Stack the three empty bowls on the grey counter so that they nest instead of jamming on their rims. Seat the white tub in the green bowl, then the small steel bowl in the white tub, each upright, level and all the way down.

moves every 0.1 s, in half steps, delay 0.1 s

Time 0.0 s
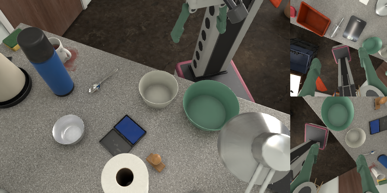C562 R532605349500600500403500476100e487537386 L621572303500600500403500476100e649536353

hold
R500504500 L500504500
R500516500e500516500 L500516500e500516500
R500530500e500528500 L500530500e500532500
R502542500e500546500 L500542500e500544500
R500552500e500562502 L500550500e500550500
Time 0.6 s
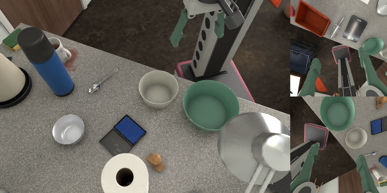C562 R532610349500600500403500476100e487542386 L621577303500600500403500476100e649539353

R500550500e500558502 L500550500e500550500
R500540500e500544500 L500542500e500542500
R502536500e500538500 L502538500e500538500
R502536500e500534498 L502536500e500538500
R500538500e500536498 L502538500e500540500
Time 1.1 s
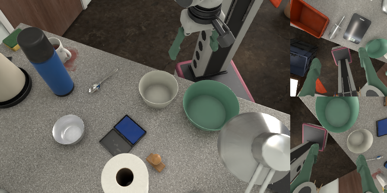C562 R532622349500600500403500476100e487556386 L621590303500600500403500476100e649552353

R500542500e500542500 L500542500e500542500
R500540500e500540500 L500540500e500540500
R500530500e500522498 L500530502e500532500
R500516500e501504496 L500514502e500518500
Re500498498
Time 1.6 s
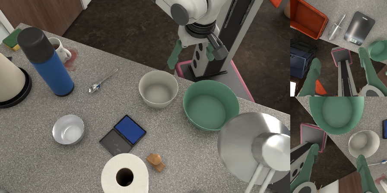C562 R532632349500600500403500476100e487565386 L621600303500600500403500476100e649562353

hold
L500500500
hold
R500500500500500500460
R496502501502504498460
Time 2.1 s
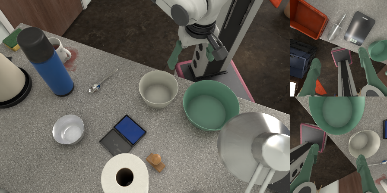C562 R532632349500600500403500476100e487565386 L621600303500600500403500476100e649563353

R491502503505510497460
R479506505509520493500
R465510507516532488500
R454514507521544483460
R449514504521550481460
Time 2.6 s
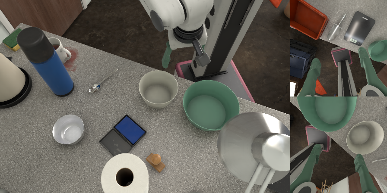C562 R526634350508599509400509496085e487556387 L621600303500600500403500476100e649563353

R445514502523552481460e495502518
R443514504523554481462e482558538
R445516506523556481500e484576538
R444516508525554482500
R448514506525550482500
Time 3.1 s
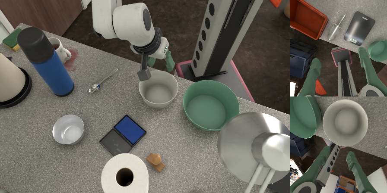C562 R510638351534592520415521548041e486559393 L621600303500600500403500476100e649563353

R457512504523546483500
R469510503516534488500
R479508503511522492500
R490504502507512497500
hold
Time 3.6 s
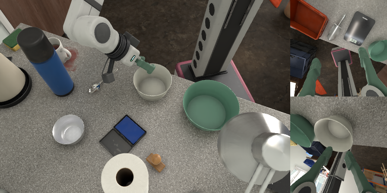C562 R500641352553583519439522577034e486575396 L621600303500600500403500476100e649563353

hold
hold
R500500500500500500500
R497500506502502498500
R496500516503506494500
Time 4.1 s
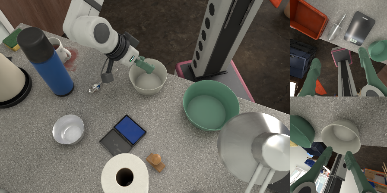C562 R500641352553583519440521577034e486575396 L621600303500600500403500476100e649563353

R492500529505510491500
R488498541508514489500
R485498546508516487500
R485500544508516485500
R491500533506512489500
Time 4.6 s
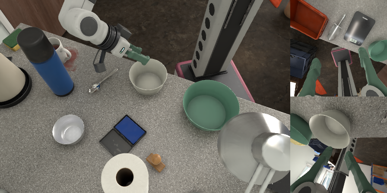C562 R497640362563576517452521585034e485574401 L621600303500600500403500476100e649563353

R495500519505508495500
R499500510
R500500502
hold
hold
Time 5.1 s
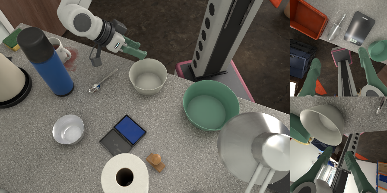C562 R496641366567573515457521588034e485575404 L621600303500600500403500476100e649563353

R500510498
R501522496
R501540492
R504552488500500500466
R503544490
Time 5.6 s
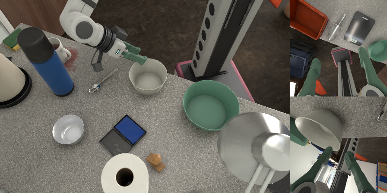C562 R496647364567573515457521588034e487581403 L621600303500600500403500476100e649563353

R503528494
R500514498
hold
hold
hold
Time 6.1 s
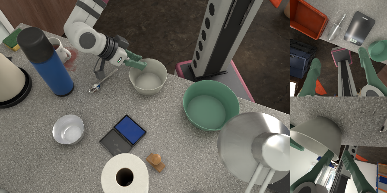C562 R496653363567573515457521588016e489589400 L621600303500600500403500476100e649563353

hold
hold
R500490500
R502476498
R509454495
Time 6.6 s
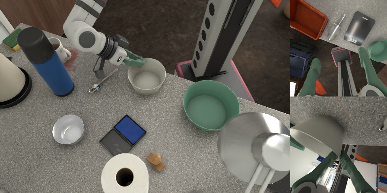C562 R496651363567573516457521588001e489588400 L621600303500600500403500476100e649563353

R518434489
R538428477
R558434466 L502500500
R573452458
R580468451
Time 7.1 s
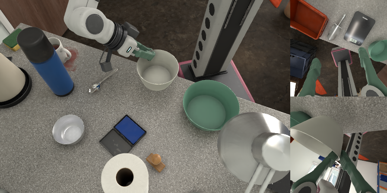C562 R506635357566573516457520588001e485571401 L621600303500600500403500476100e649563353

R583482448
R585490448
R585496446
R583500446
R576500451
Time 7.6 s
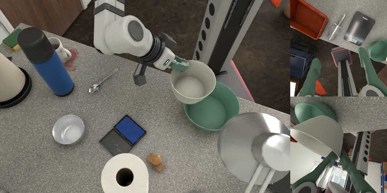C562 R529631343567573516457520588001e487578394 L621600303500600500403500476100e649563353

R567500458
R547500471
R529498484
R513498492
hold
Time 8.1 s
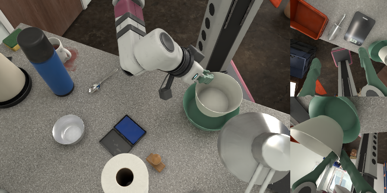C562 R543631334567573516457520588001e493592384 L621600303500600500403500476100e649563353

hold
hold
R502512502
R502528502498500498500
R504550501496500497500
R504568501494500497500
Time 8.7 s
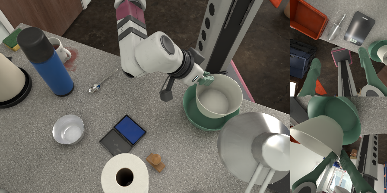C562 R543634334567572515457521588001e495594384 L621600303500600500403500476100e649563353

R504566501
R502554500
R500538498
R500524500500500500510
R500512500500500500505
